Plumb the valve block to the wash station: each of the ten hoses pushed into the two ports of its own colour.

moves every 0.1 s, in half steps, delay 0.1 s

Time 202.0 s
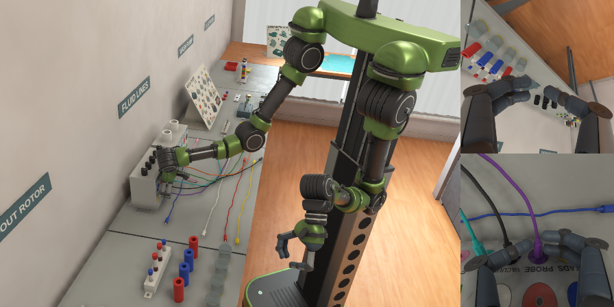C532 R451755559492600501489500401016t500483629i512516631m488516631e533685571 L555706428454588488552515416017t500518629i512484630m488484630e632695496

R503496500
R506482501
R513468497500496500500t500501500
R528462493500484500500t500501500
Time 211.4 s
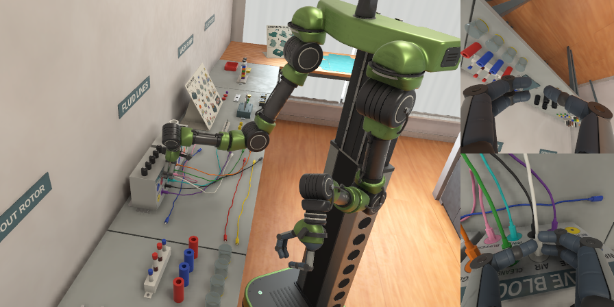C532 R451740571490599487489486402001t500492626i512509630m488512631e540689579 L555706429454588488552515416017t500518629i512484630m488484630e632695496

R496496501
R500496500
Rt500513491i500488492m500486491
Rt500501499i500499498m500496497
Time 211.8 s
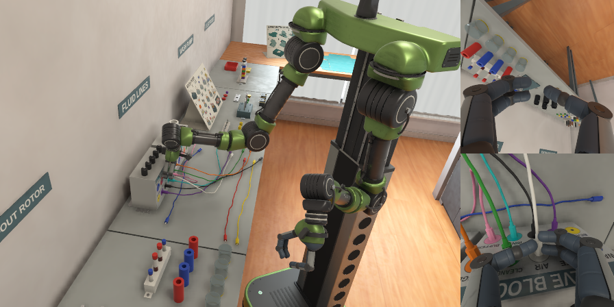C532 R451740571490599487489486402001t500492626i512509630m488512631e539689579 L555706429454588488552515416017t500518629i512484630m488484630e632695496

Rt500492503i500506500m500504499
Rt500490504i500508501m500505500
Rt500490504m500505500
R503500500t500495502i500504501
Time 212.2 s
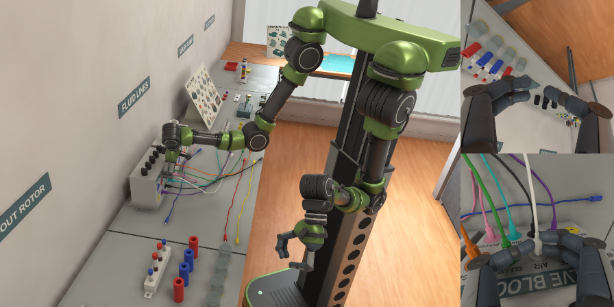C532 R451740571489599488489486402010t500486628i512513630m488514630e539689579 L555706428454588488552515416017t500518629i512484630m488484630e632695496

Rt500499500i500501500m500501500
R503498500
R508482501500498500500
R516468498500494500500
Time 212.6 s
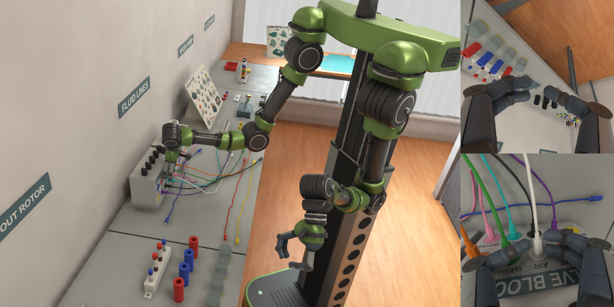C532 R451740571489599488489486402018t500482630i512517630m488517631e539689579 L555706429454588488552515416017t500518629i512484630m488484630e632695496

R534460491500482500500
R552464479503466500500
R578474451504448502500
R600484423507436502500
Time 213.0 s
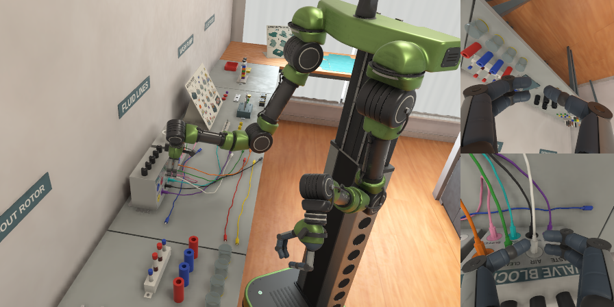C532 R456734569491599487500487401018t500482630i512517630m488517631e543690580 L555706429454588488552515416017t500518629i512484630m488484630e632695496

R616492398507428502500
R622500387505424503500
R625506380505424503500
R625512380505424503500
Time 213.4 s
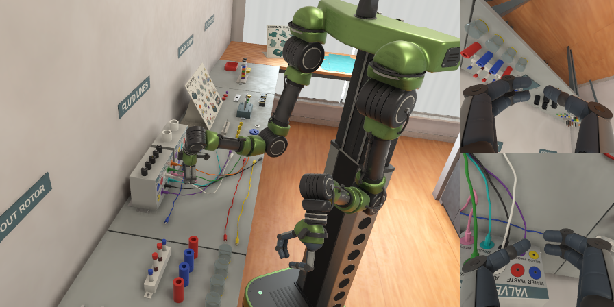C532 R474733553494599488537491408018t500482630i512517630m488517631e558695580 L555706428454588488552515416017t500518629i512484630m488484630e632695496

R625518380504424505500
R627522381504422505500
R629530382502422506500
R628536385502422506500
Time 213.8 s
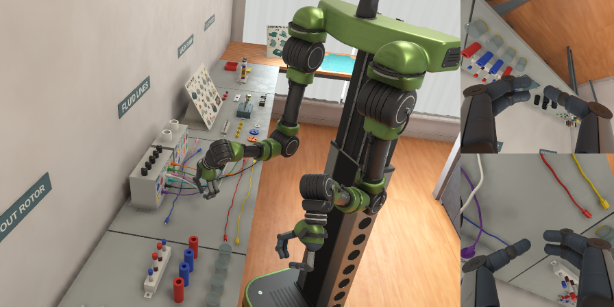C532 R493736534496599489572495431018t500482630i512517630m488517631e570696583 L555706428454588488552515416017t500518629i512484630m488484630e632695496

R628546388501422507500
R623554392499424506500
R617562399499428506500
R604566409498436504500
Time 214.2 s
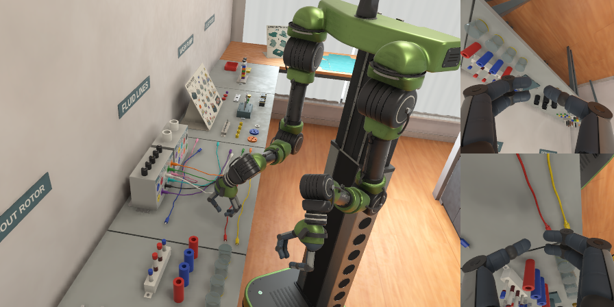C532 R512743516497599490594500466018t500482630i512517630m488517631e576697588 L555706428454588488552515416017t500518629i512484630m488484630e632695496

R584560428498450504500
R561550449497464502500
R538532470497478500500
R520516487497488500500
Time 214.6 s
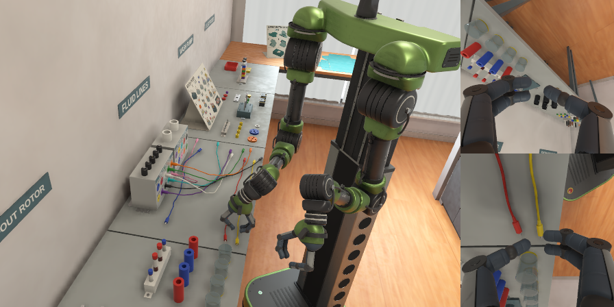C532 R525752505497599489600502492018t500482630i512517630m488517631e577697590 L555706428454588488552515416017t500518629i512484630m488484630e632695496

R509506495
hold
hold
hold
hold
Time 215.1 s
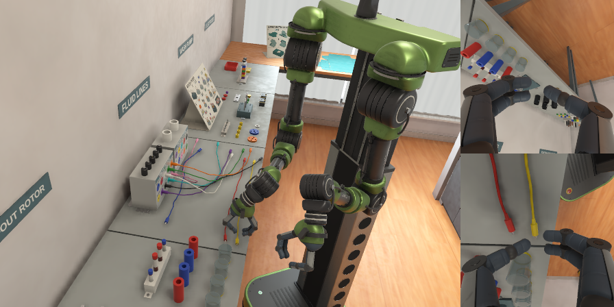C532 R527754504498599488600502496018t500482630i512517630m488517631e577697590 L555706428454588488552515416017t500518629i512484630m488484630e632695496

hold
R498500501
R497500502
hold
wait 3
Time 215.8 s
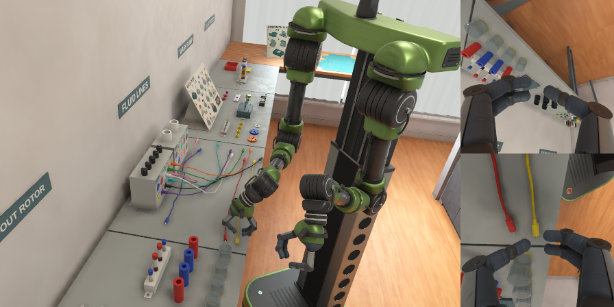C532 R526754504498599488600502496018t500482630i512517630m488517631e577697590 L555706428454588488552515416017t500518629i512484630m488484630e632695496

R501510504
R501522507500502500500
R499540511
R498552514
R499554511
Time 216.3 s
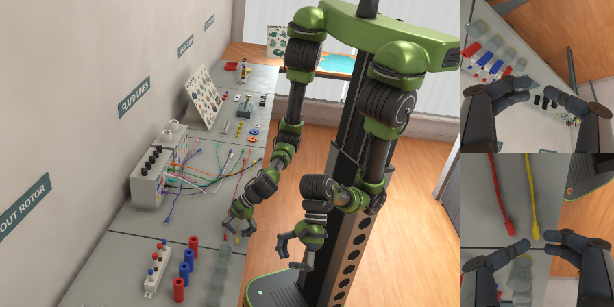C532 R526757505498599488600502495018t500482630i512517630m488517631e577697590 L555706428454588488552515416017t500518629i512484630m488484630e632695496

R501546507t500504500i500496500m500496500
R501530504t500505500i500495500m500495500
Rt500505500m500495500
R501506502t500505500i500495500m500495500
